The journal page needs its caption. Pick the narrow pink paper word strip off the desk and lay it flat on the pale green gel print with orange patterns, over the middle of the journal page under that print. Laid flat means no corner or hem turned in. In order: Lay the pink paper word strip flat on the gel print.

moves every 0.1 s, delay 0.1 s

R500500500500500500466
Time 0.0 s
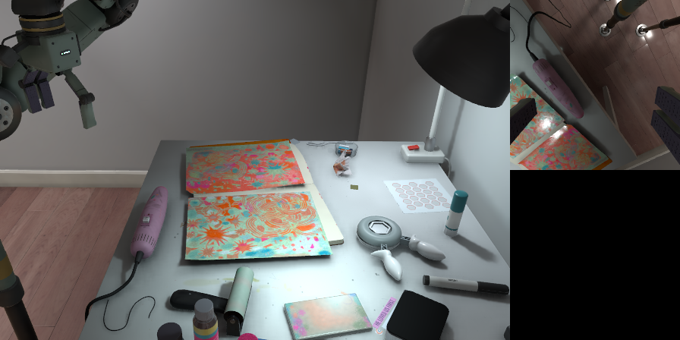C531 R418581426500600500417500556120e419547512

R504500498
R510500496499500499500
R522501491498500498500
R535501486498501497500
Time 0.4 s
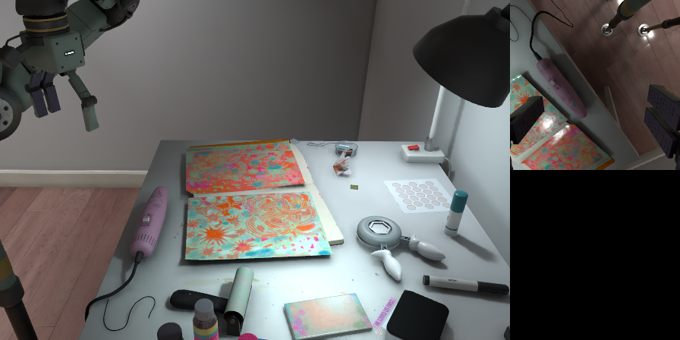C531 R422581424502600499417502556100e420548511

R546502481497501496500
R554503478496500494500
R559505477496500493500
R560507477496501493500
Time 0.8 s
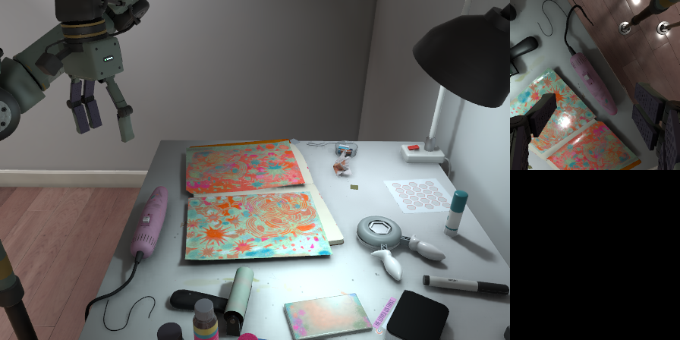C531 R444582416508600494418510556086e428549504

R560508476495501494500
R561510476495501493500
R560511477496500493500
R559512477496500493500
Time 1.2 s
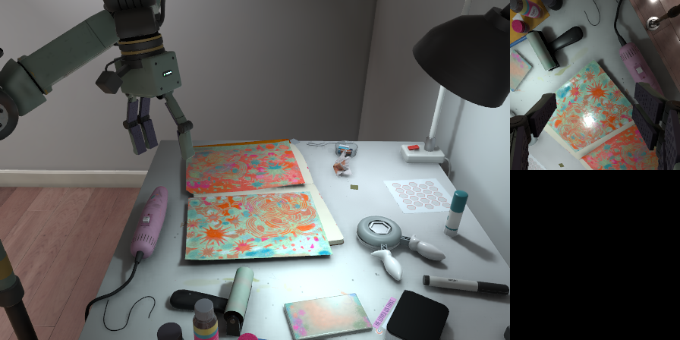C531 R470586406515598488419519556086e436552496

R561513476495501493500
R559515477495501493500
R559516477495500493500
R558517478495500493500
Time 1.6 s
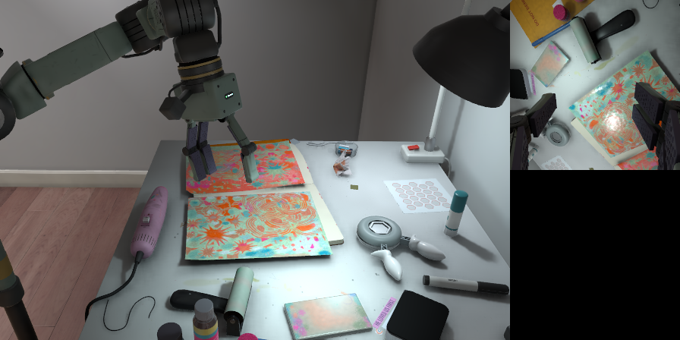C531 R495592396523596482422529555086e443557486

R559519478495501493500e517520475
R559520477496501493500e517522471
R558522477496500493500e514520471
R557523477495500493500
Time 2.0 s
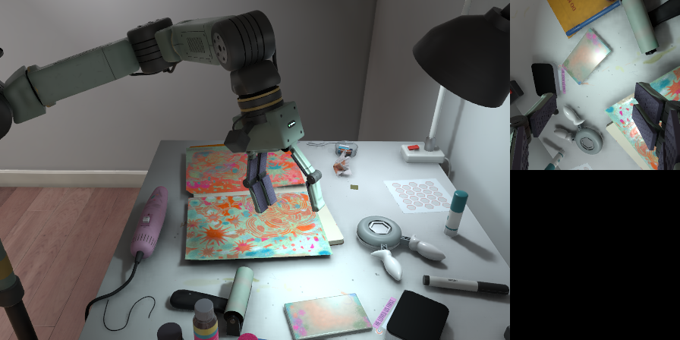C531 R519601387531592477425538554086e450565474

R557525477495501493500
R555528477495501493500
R553530477496500493500
R549531478496500493500
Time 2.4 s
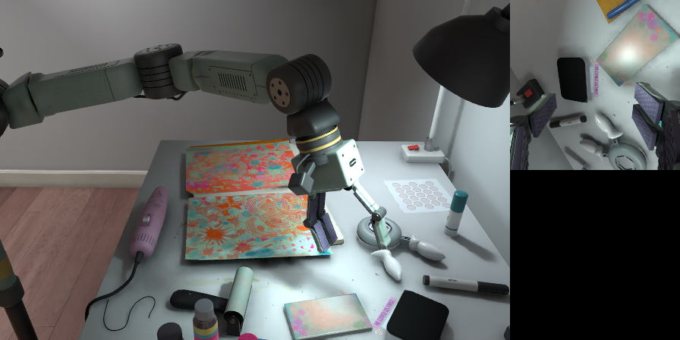C531 R542612378538588471429548552086e455574458

R542531480496500494500
R534529484496500494500
R523522488
R514515492499500497500
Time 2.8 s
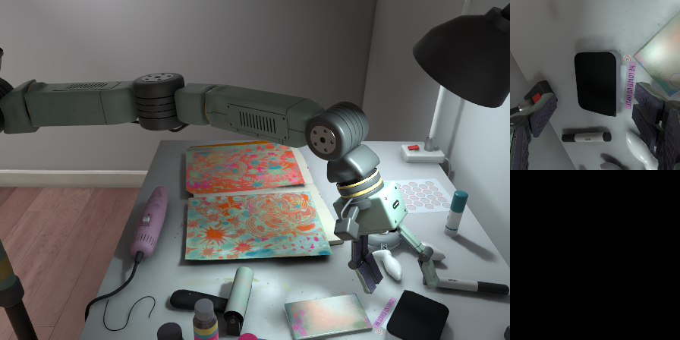C531 R557624371543584467433554550086e456582442

R507508496499500498500
hold
hold
hold
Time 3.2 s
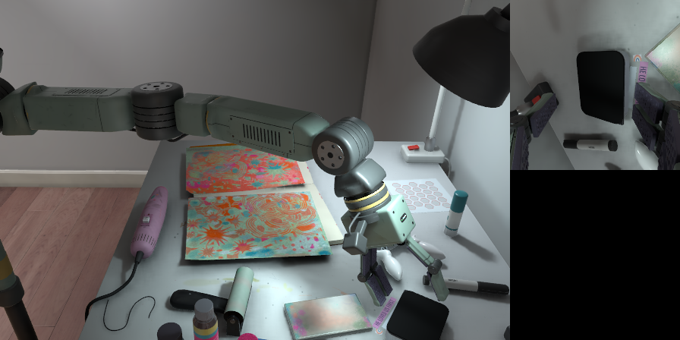C531 R559626370545583466434556550086e456583440

R500501499
R501502499
R502504499
R502505499
R501505498
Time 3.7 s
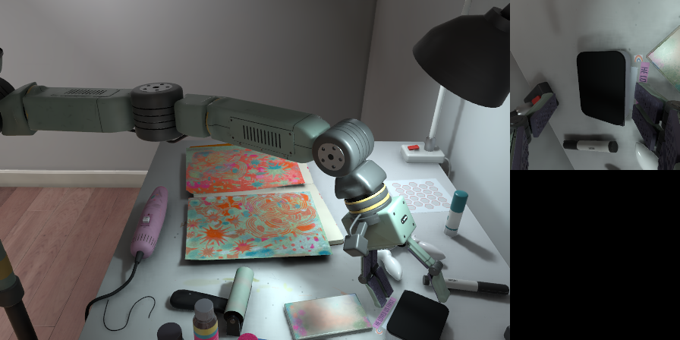C531 R559627370545583466434556550086e455584438

R501505498
R501505499
R501505499
R501505500
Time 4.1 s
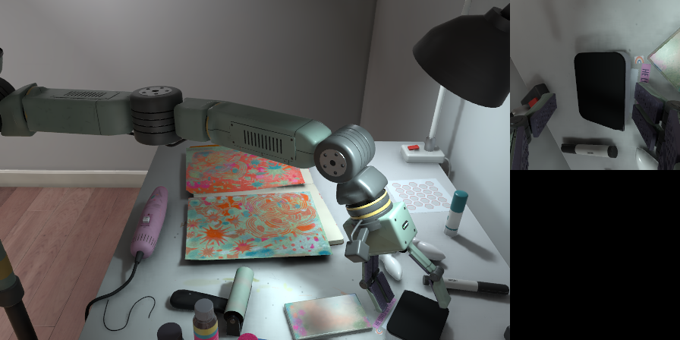C531 R560629370544583466434556550086e455585437

R501505500
R501505501
R501505501
R501505502
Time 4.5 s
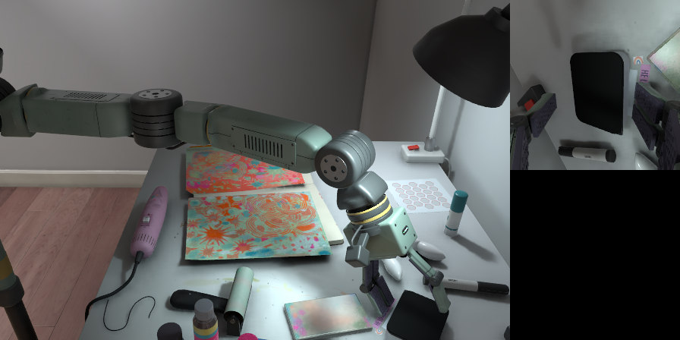C531 R560632370545583466434556550086e455586437

R501505502
R500505502
R500500500
hold
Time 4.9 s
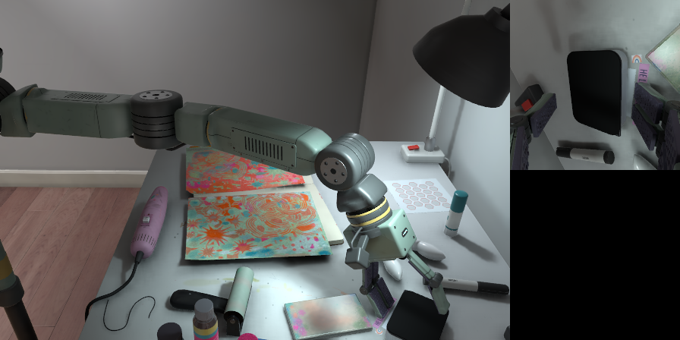C531 R560633370545583466434556550085e455586437

hold
hold
hold
hold
R500502503
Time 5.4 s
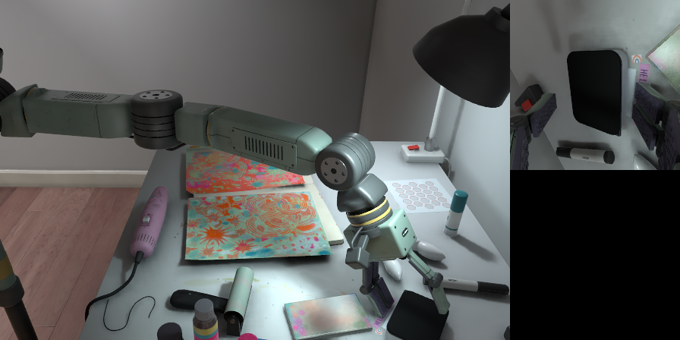C531 R560632370545583466434556550086e455586437

R501503507501500501500
R501504516502499503500
R500504521503499504500
R500504527504500505500
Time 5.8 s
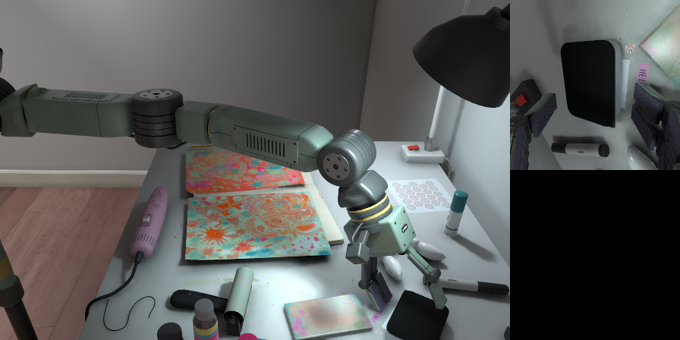C531 R560633374543585468432553550085e455586438

R498504528505502506500
R492505528506504507500
R486505524506506508500
R479506518508508509500
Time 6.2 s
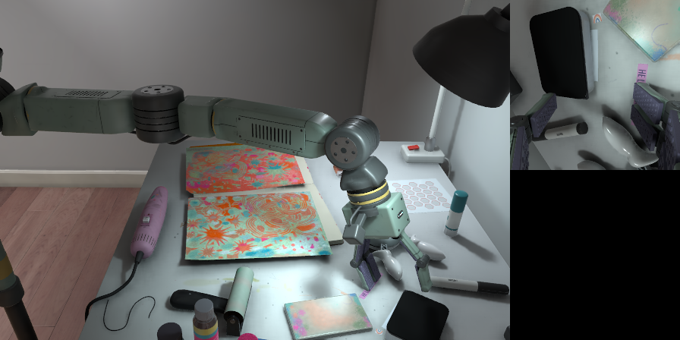C531 R557634387532591474430541558085e456585441

R473506509509510510500
R471507501510509510500
R473507498510508509500
R479506496508506508500
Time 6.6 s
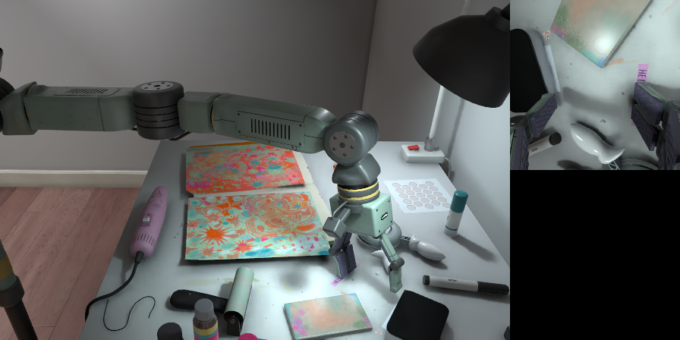C531 R546636388516597483434524571086e456583440

R487504498505503505500
R493498498503501503500
R497492500501499501500
R497489502500489502500
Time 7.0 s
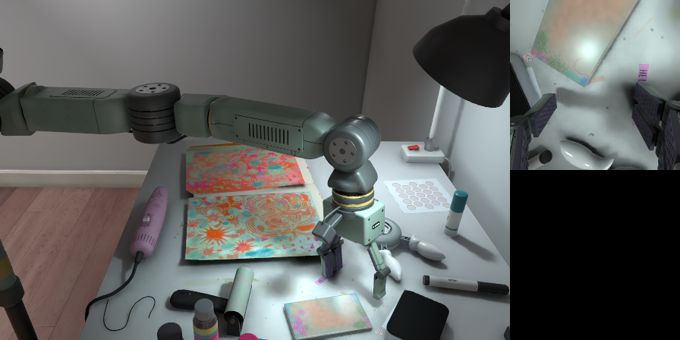C531 R542636388511599488435516574086e455583436

R494490507499478504500
R490492510499468506500
R488493513500460507500
R488495512501457507500
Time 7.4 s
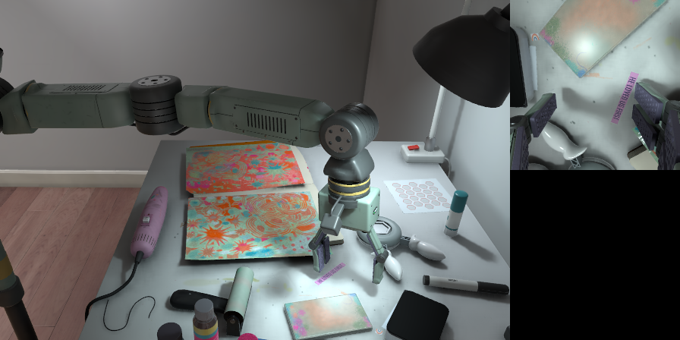C531 R538632392508599491408511538086e456580442

R489499511502457507500
R490503510502457507500
R491506508502456506500
R493509506502458504500
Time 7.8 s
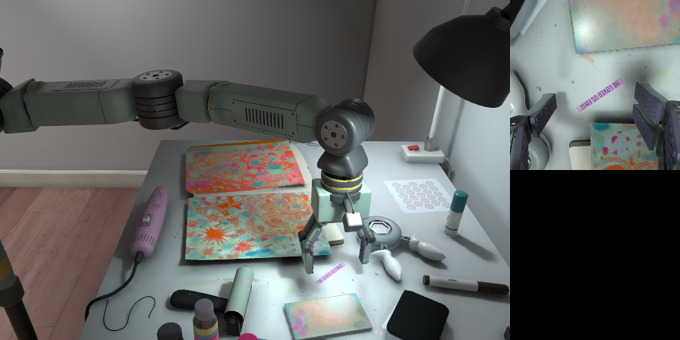C531 R534632396502600497403502476086e456579444

R495510505502460503500
R497509503502470502500
R499506501501481501500
R500503500500491500500
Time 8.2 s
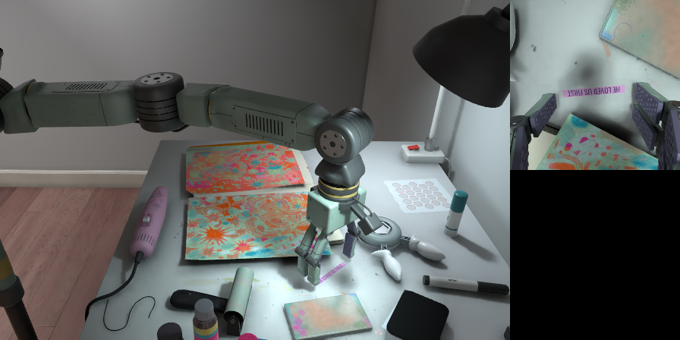C531 R533636397500600500421500438086e456581444

R500501500
hold
hold
R501505500500499500500
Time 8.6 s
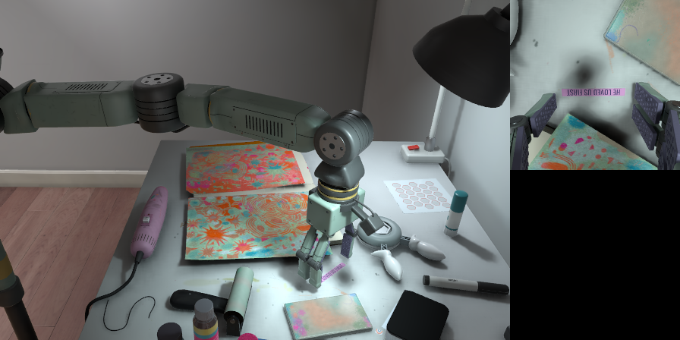C531 R533636397500600500425500434086e456581444

R502509500
R501509500
R500505500500500500466
R500503500
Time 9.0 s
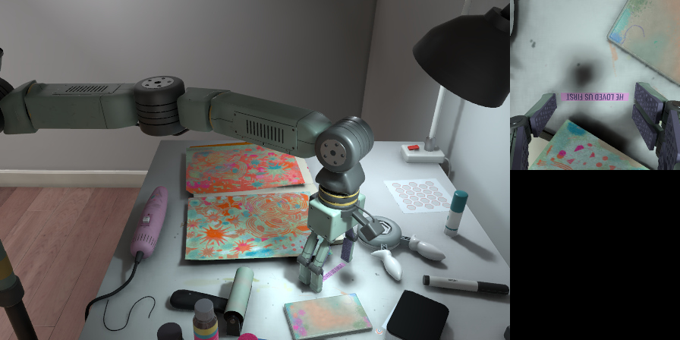C531 R533639397500600500425500433085e456583444

R500503500
hold
R500504500
hold
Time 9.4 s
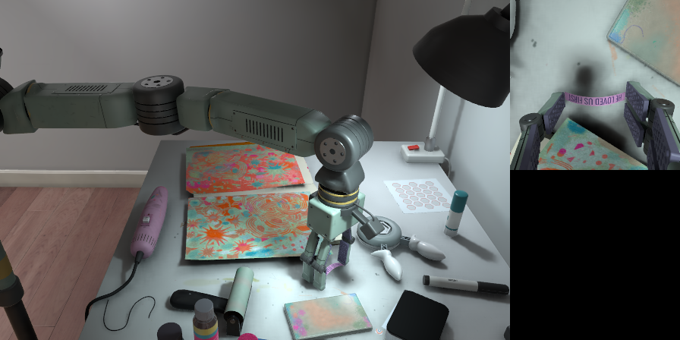C531 R533638397500600500426500433059e456582444

R500505500
R500505500
R500504500
R500503500
R500502500500500500497
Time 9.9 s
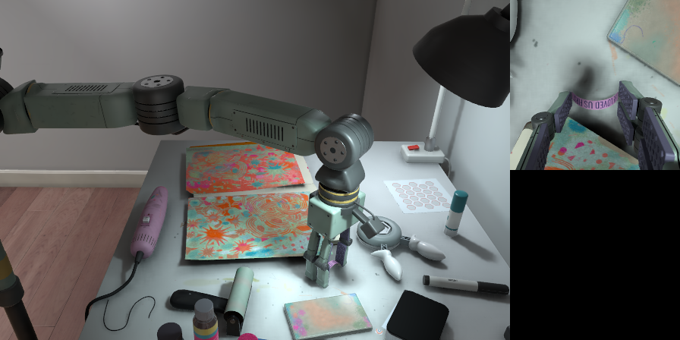C531 R533638397500600500426500433053e456582444

R500499500500500500496
R500496500
R499490500
R498485501
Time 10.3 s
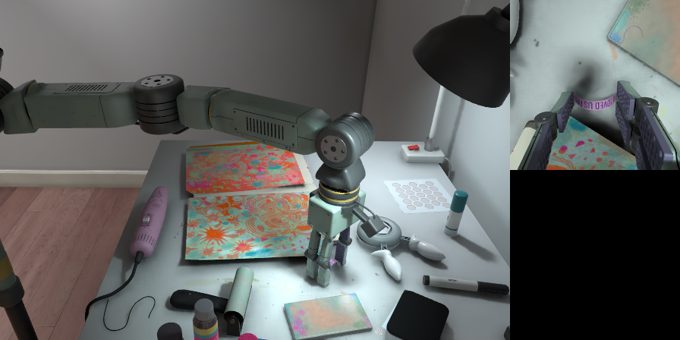C531 R533636397500600500426500433049e456581444

R498485503
R498488504
R499493503
hold
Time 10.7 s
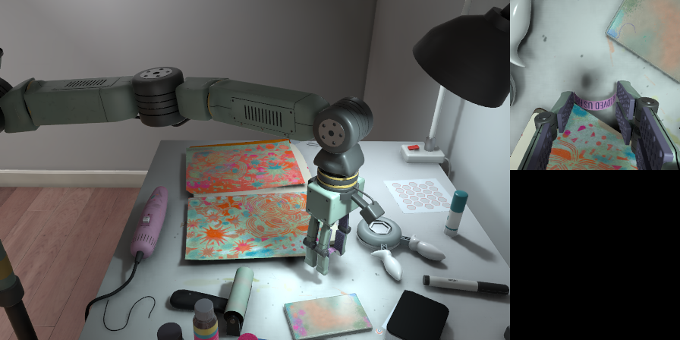C531 R532631398500600500426500433049e456578446

hold
hold
R497497503
R494493508
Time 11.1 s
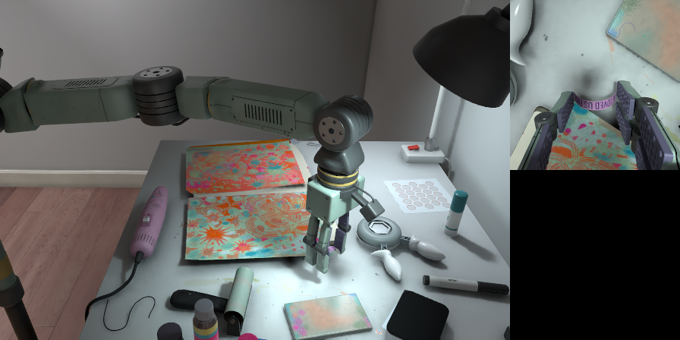C531 R532631399500600500426500433049e456578447

R487488517
R480485526
R475485535
R470488541
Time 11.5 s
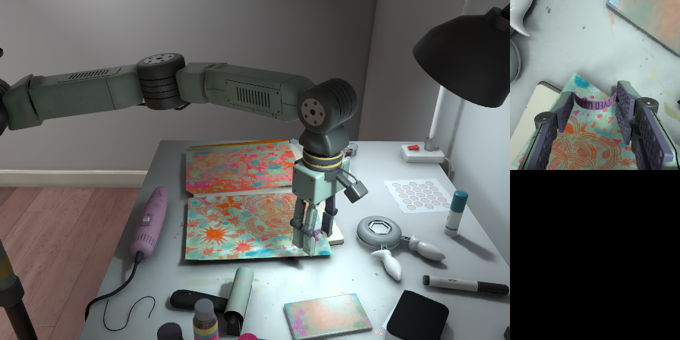C531 R524625409501600500426501433049e454575466

R468494542e487501557
R468499543
R468508543
R471515539
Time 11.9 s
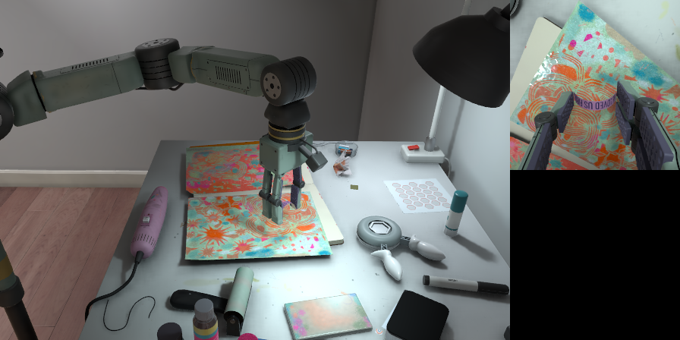C531 R510625426501600500426501433049e447576490

R479521528
R487523517
R494519508
R498512503500500501536
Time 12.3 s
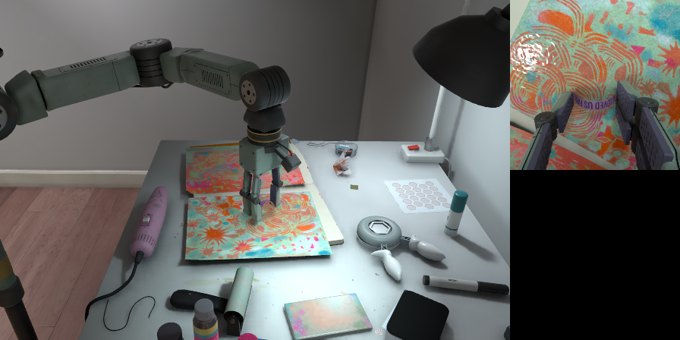C531 R504633435501600500426500433049e441580500

hold
hold
hold
hold
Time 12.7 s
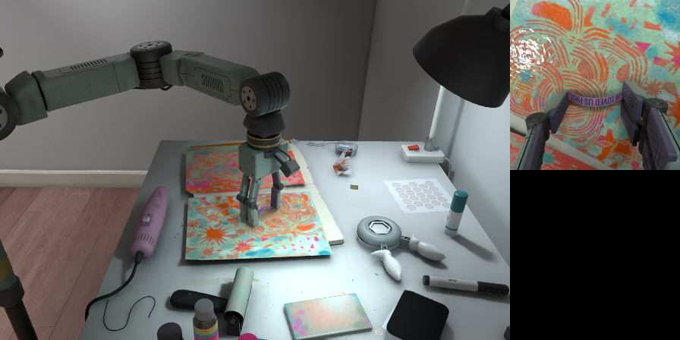C531 R504634435500600500426500433069e441581500

hold
hold
hold
hold
R500497500
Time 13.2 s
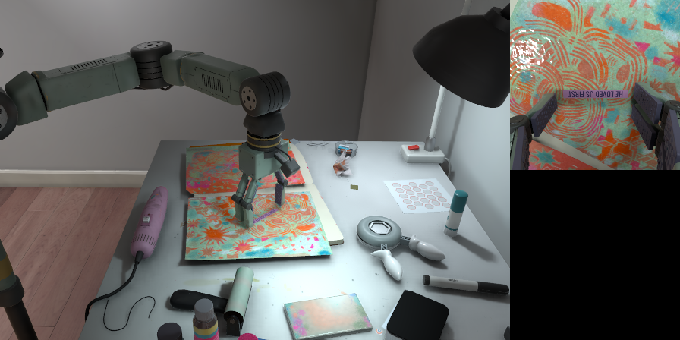C531 R504634435500600500426500433085e442581500

R499491500
R496481501
R492472501
R487467501
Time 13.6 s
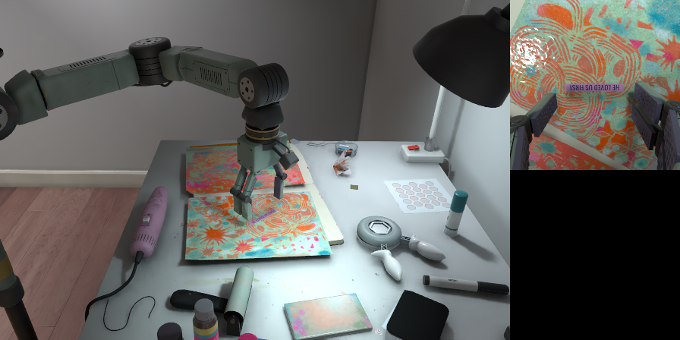C531 R502627435500600500426500433085e441577500

R484468502
R486475503
R489484502
R493492501e497492502
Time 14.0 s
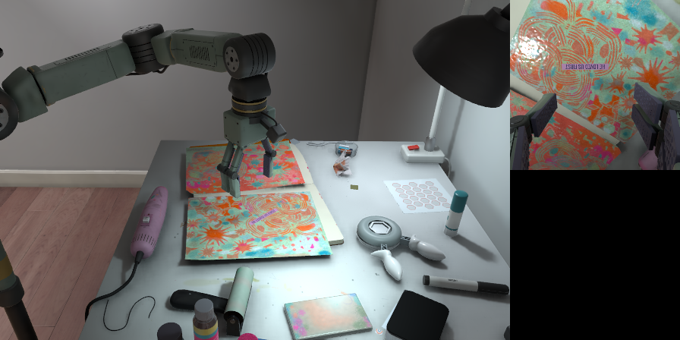C531 R496616436500600500426500433085e438572503

Re498493501
hold
hold
hold
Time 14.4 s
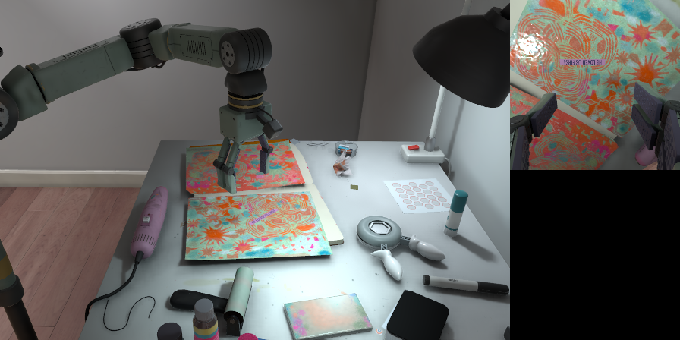C531 R496615436500600500426500433085e437570503

hold
hold
hold
hold
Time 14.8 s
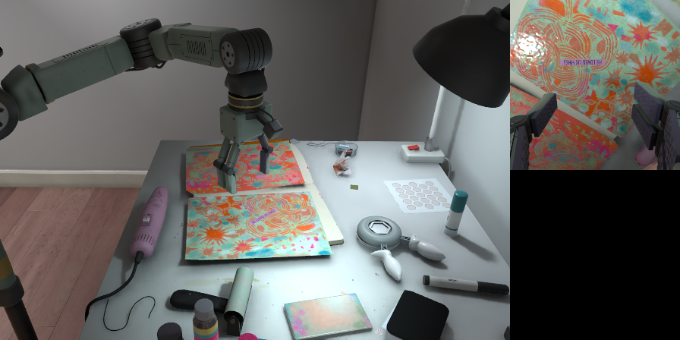C531 R496615436500600500426500433085e437570503

hold
hold
hold
hold
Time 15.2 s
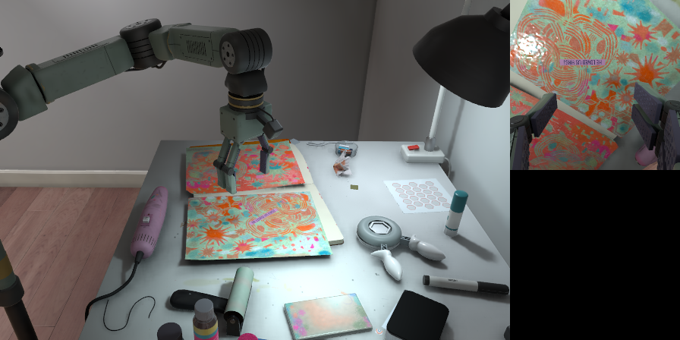C531 R496615436500600500426500433085e437570503

done
